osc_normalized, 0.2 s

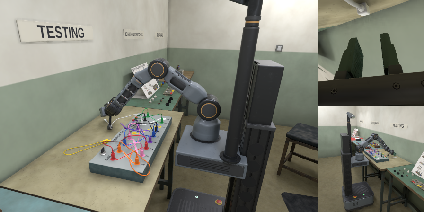R 691 -46 60, 68 -55 -48, 64 77 4, 29. Base. Camera 35 958 532, 27 -90 -34, -96 -29 2

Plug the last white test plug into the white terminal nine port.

[0.019, 0.001, -0.062, -0.031, 0.031, 0.030, 0.38, 0.000, 0.000, 0.000]
